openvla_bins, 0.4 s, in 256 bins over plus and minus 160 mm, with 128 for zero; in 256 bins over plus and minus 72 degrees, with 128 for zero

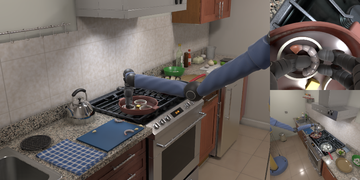R -47 113 2177, -2 84 54, 4 -54 84, 11, tips 0 -19 158, 15 14 160, -15 15 159. Base. Camera 1780, -3 -95 -32

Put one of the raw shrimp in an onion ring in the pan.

128 128 128 128 128 128 27 128 123 129 128 132 129 128 133 129 128 128 128
